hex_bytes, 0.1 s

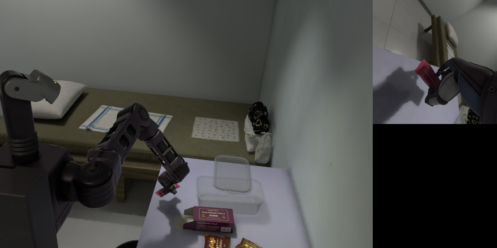R -17 888 1120, 24 94 24, -71 0 71, 19, tips 14 17 90, 14 61 91, 5 37 55, -8 35 49, -18 34 45. Camera 1695, 3 46 89, 100 -6 0

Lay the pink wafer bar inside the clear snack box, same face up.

75179078183E7FF8ABCBA800800800800800800800800800800800800800800800
